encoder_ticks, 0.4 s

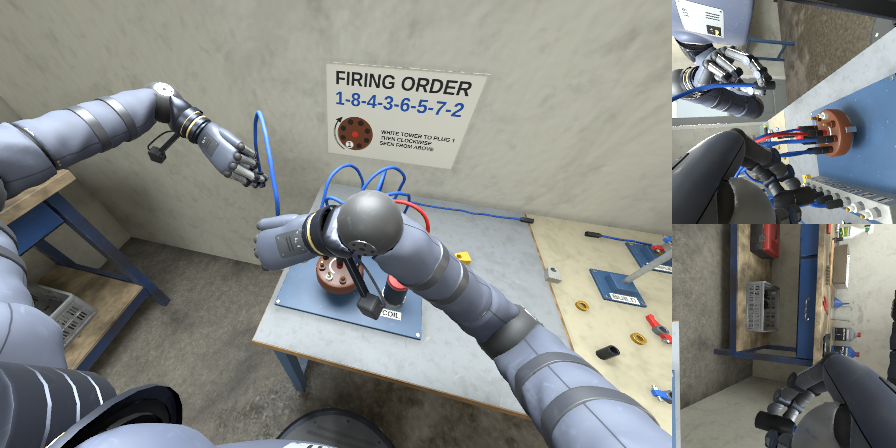R joints 50 0 -58 119 48 -82 -48, 374 177 267, 59 34 -73, -55 83 -6, 10, tips 15 32 125, 25 58 126, 6 56 125, -10 42 56, -22 42 51. L joints 98 64 -102 76 151 -83 -148, 543 305 277, 45 -53 -72, 75 66 -2, 10, tips 14 -34 124, 25 -59 126, 6 -59 125, -10 -42 56, -22 -42 51. Torso joints 707. Base. Camera 127 20 638, 65 16 -74, 24 -97 0
2622,2047,1390,3400,2596,1121,1505,10,15,32,125,25,58,126,6,56,125,-10,42,56,-22,42,51,3161,2771,887,2910,3762,1100,367,10,14,-34,124,25,-59,126,6,-59,125,-10,-42,56,-22,-42,51,707,0,0,2048

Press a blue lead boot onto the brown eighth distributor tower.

2575,2132,1404,3438,2583,1174,1450,0,17,52,118,22,47,122,6,49,122,-10,42,56,-22,42,51,2952,2695,1065,2862,3724,1139,298,0,17,-52,118,22,-48,122,6,-52,122,-11,-43,56,-21,-41,52,709,0,0,2048
